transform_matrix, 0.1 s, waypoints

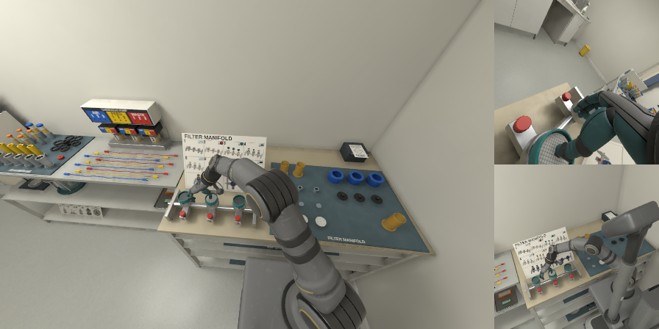R 382 409 921, 1 -2 -100, -25 97 -2, 58, tips 12 3 104, 18 73 105, 3 73 105. Base. Camera 17 167 1550, 68 8 -73, 11 -99 0
matrix: -0.967 -0.254 0.010 0.382 -0.255 0.967 -0.019 0.409 -0.005 -0.021 -1.000 0.921; gripper: 0.058; thumb: 0.012 0.003 0.104; index: 0.018 0.073 0.105; middle: 0.003 0.073 0.105
base: 0.000 0.000 0.000

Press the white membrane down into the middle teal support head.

matrix: -0.967 -0.256 -0.002 0.382 -0.256 0.967 0.001 0.408 0.002 0.002 -1.000 0.913; gripper: 0.057; thumb: 0.013 0.006 0.104; middle: 0.003 0.075 0.105
base: 0.000 0.001 0.000
